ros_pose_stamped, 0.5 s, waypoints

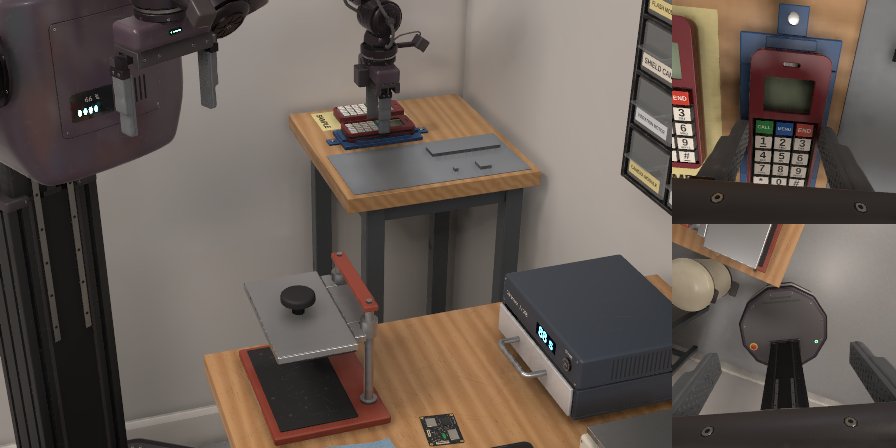R 306 -29 357, 0 0 -100, 0 -100 0, 110. L -8 685 34, 0 0 -100, 88 -47 0, 59. Base. Camera 1346 -782 880, -62 62 -47, 71 70 -1
right_pose: {position: {x: 0.3060, y: -0.0288, z: 0.3570}, orientation: {x: 1.000, y: -0.001, z: 0.000, w: 0.000}}
right_gripper: {position: 0.1100}
left_pose: {position: {x: -0.0076, y: 0.6853, z: 0.0343}, orientation: {x: 0.858, y: 0.514, z: -0.001, w: 0.000}}
left_gripper: {position: 0.0590}
base: {forward: 0.0000, left: 0.0000, turn_left: 0.000}

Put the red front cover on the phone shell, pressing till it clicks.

right_pose: {position: {x: 0.3060, y: -0.0295, z: 0.3570}, orientation: {x: 1.000, y: -0.001, z: 0.000, w: 0.000}}
left_pose: {position: {x: -0.0075, y: 0.6856, z: 0.0290}, orientation: {x: 0.856, y: 0.517, z: -0.002, w: 0.000}}
left_gripper: {position: 0.0538}
